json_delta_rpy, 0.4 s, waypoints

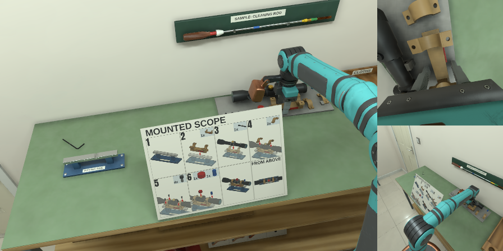R 737 26 874, 0 0 -100, -100 2 0, 52. Base. Camera -146 485 1757, 70 -6 -72, -15 -99 -7

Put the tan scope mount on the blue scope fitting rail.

{"arm": {"position": {"x": 0.0, "y": 0.2, "z": 4.5}, "grip": 0.01}}
